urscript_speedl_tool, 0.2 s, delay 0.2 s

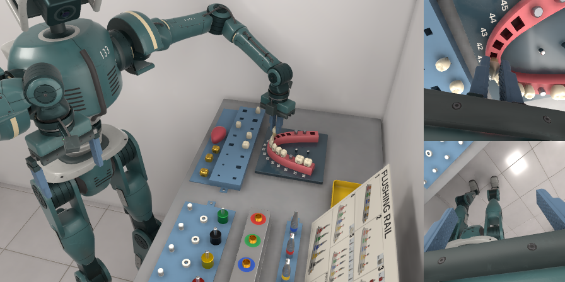R -295 552 606, 0 100 0, -67 0 -75, 110. L 197 838 1137, 0 100 0, 71 0 -70, 14. Base. Camera 923, -2 62 79, 100 3 0

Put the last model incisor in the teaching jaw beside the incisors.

speedl(in_tool([0.000, 0.000, 0.000, 0.00, 0.00, 0.00]), a=5) # right
rq_move(0) # right
speedl(in_tool([0.001, -0.005, 0.023, 0.00, 0.00, -0.04]), a=5) # left
rq_move(254) # left
set_base([0.000, 0.000, 0.00])
